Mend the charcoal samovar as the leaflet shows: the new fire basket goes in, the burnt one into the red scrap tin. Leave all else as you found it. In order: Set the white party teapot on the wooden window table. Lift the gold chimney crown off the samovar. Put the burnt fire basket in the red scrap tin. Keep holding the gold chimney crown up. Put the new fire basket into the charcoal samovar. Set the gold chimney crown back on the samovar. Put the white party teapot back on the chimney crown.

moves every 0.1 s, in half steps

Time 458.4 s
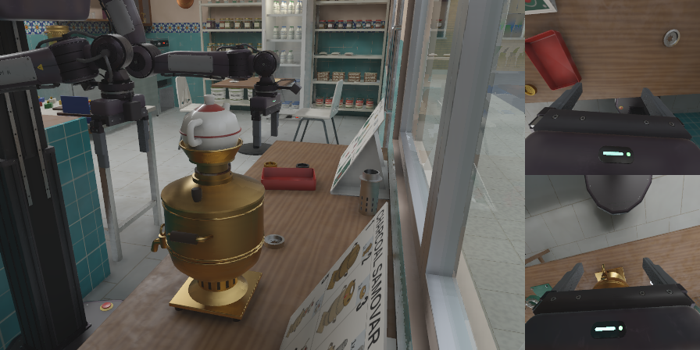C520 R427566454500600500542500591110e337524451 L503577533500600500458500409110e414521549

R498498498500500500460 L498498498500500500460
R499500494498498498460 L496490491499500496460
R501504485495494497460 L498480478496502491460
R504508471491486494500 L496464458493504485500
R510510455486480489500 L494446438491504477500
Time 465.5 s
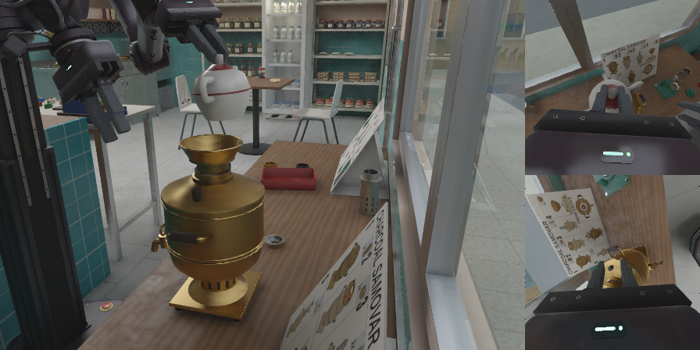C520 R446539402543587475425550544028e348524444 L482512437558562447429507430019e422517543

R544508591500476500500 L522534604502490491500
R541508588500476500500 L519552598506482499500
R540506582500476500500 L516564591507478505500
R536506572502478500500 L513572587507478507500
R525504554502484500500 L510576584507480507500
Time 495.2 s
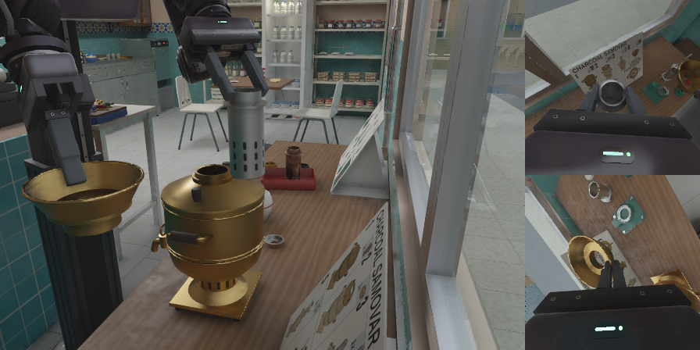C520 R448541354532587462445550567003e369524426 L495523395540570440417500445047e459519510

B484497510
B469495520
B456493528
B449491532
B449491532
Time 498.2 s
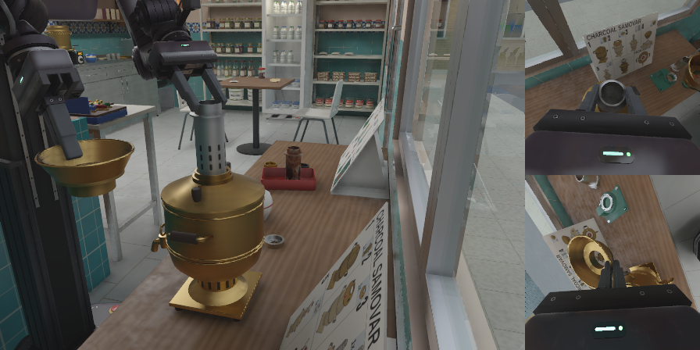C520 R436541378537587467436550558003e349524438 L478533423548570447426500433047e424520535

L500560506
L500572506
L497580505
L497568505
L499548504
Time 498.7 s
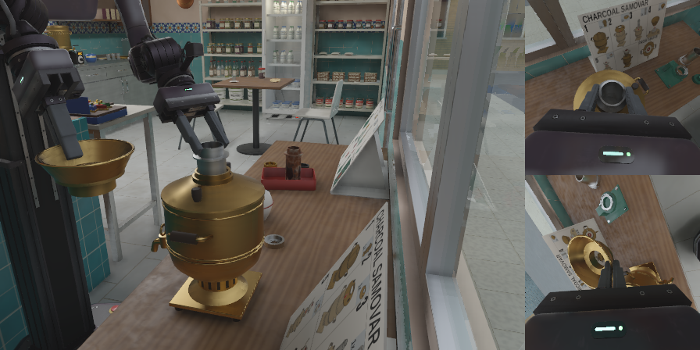C520 R437541378537587467435550558003e349524438 L478552423548569447426500433047e420522538

L499530504
L499518504500500500527
hold
hold
hold
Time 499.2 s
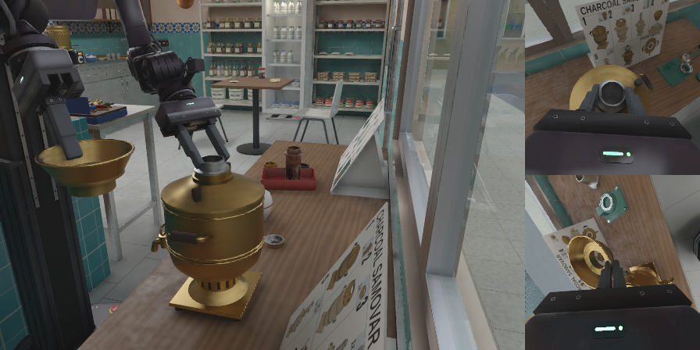C520 R437541378537587467436550558003e349524438 L478558424548569447426500433047e419522538

hold
hold
hold
L499500502
hold
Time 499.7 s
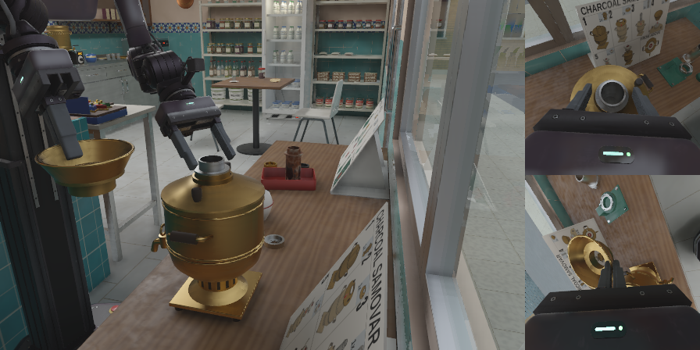C520 R436541378537587467435550558003e349524438 L478558424548570447426500433074e419522538

hold
hold
R504496515500496500500 L499482502
R515494531500492500500 L499464504
R528492551498488499500 L501448512
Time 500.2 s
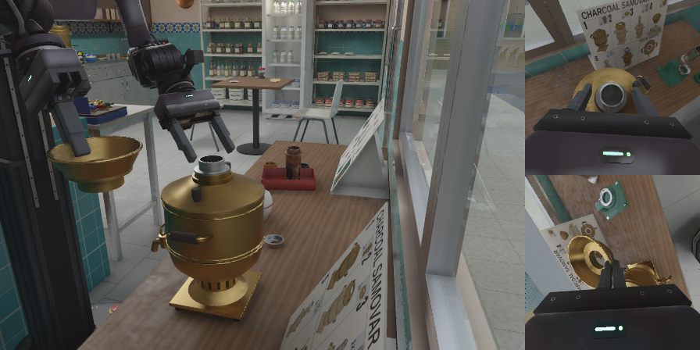C520 R439541382538587468433549555003e350524439 L478553424548570447426500433074e420522538

R536490567499482498500 L500442523500502500468
R541490578500478500500 L502458545498504499500
R548490587500476500500 L504484571495508497500
R549490590499476498500 L507510589493508498500
R548490589499476498500 L509526597
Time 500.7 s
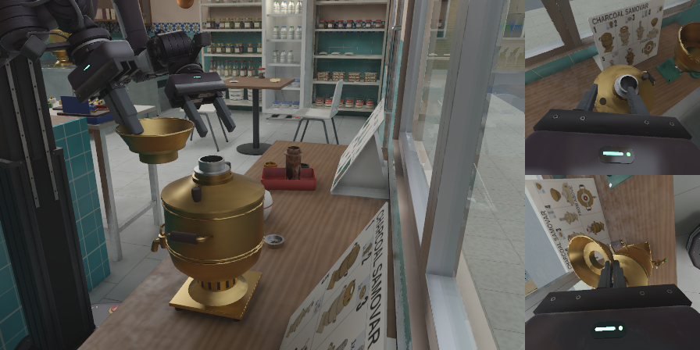C520 R452539404544587477423550540003e353524440 L479548441546567442422499437046e413524550

R548490587500476500500 L509538597498494501500
R547490585500476500500 L511544594498488501500
R544490579499478498500 L512548592499486502500
R537492571499480498500 L512550592499486502500
R526494553502484499500 L510550593501486502500
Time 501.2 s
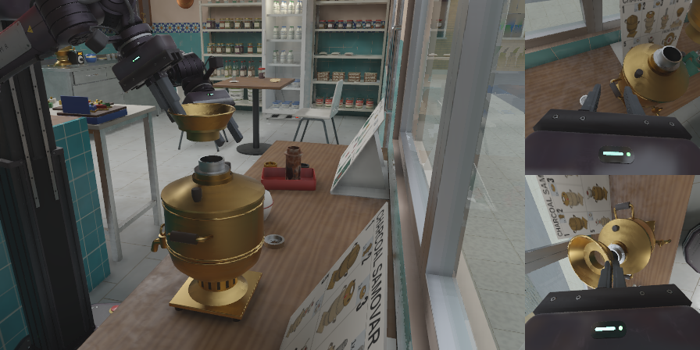C520 R464537425548587486416550523003e360523440 L483560466551567446430497429042e403522568

R516494535502490499500 L508552591501486502500
R507496517 L510552591501486502500
L510554591501486502500
R498498499499500498500 L511554588500482500500e482484534
L511556588501478498500
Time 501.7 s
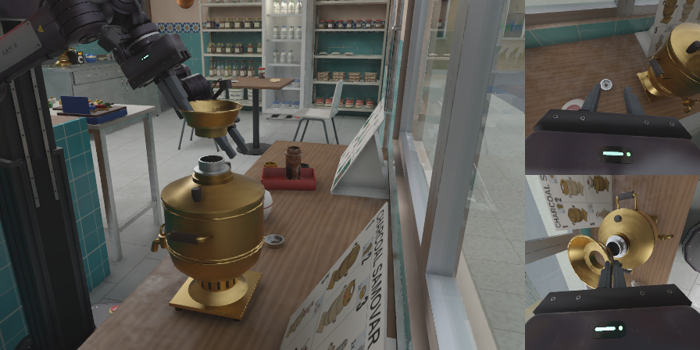C520 R466537428548587488416550521003e362523441 L487576492558568455441496419042e396517580

L511556588501476496500
L511556588503476495500
L512554584503476495500
L509548574501476498500
L506536554501482498500
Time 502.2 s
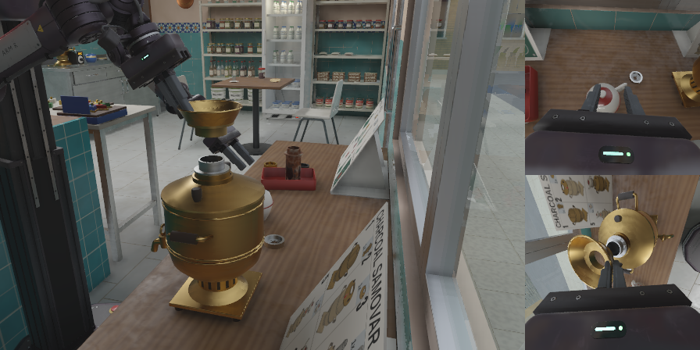C520 R466537428548587488416550521003e362523441 L491590514568566470460499408042e390515582

L503522534501488498500
L501510518
L500502506
hold
hold
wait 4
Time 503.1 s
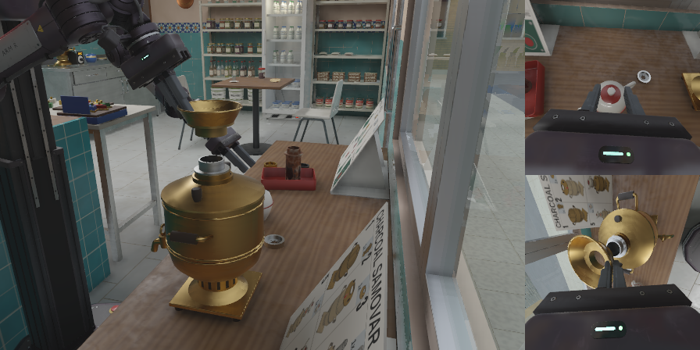C520 R466537428548587488416550521003e362523441 L492593517570566473464500407042e389515582

hold
R495498497 L495498497
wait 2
R496498499
hold
L499500498
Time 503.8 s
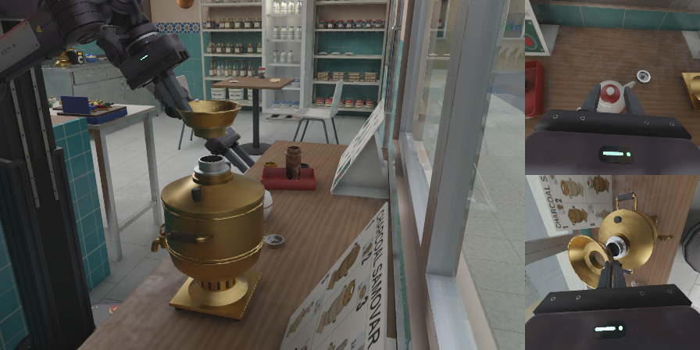C520 R466537427548587488416550521003e362523441 L491593517570566473464500407042e389515582

R496514499 L508510498
R498532499 L517520495
R497542497 L521534492500498500500
R497546497 L518544491
R496540499 L511538495
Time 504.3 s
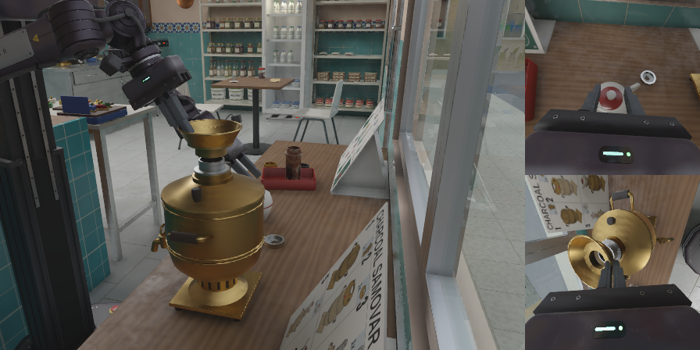C520 R466547427548587488416550521003e357522431 L496601515570566473465500406042e394519576

R496530499 L502526499
R496524501 L497512503
R494522502 L497502503
R496512501 L498498501
hold
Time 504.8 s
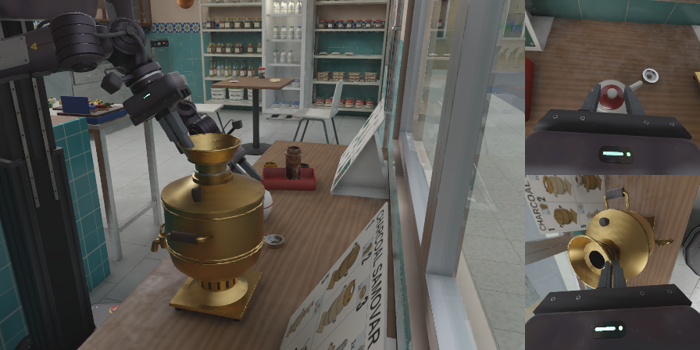C520 R466553427548587488416550521003e354520424 L496604516570566473465500407042e395519574

hold
R498498501500500500525 L498498501502500499460
L498498501502500499460
L498498501500500500460
hold
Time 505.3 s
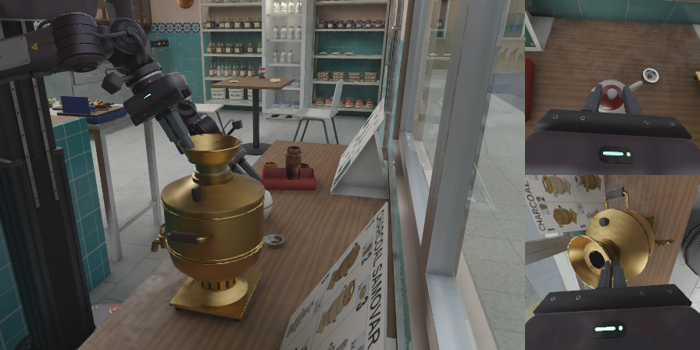C520 R466553427548587488416550521011e354520424 L496604516570566474465500407030e395520574

L498498501499500498463
hold
L498498499500500500500
hold
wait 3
R490488501 L498488501
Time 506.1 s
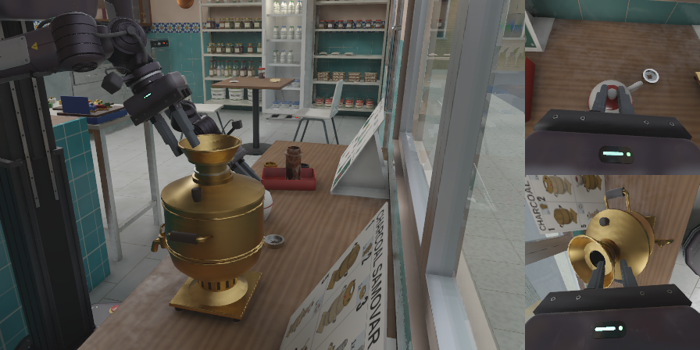C520 R466553427548587488416550521028e354520424 L496604516570566474465500406019e395520574

R482472503 L498474499
R472456505 L499450496
R468448502 L495432489
R469460492500502500500 L494418470497502495500
R474476480500504500500 L493410452494506491500
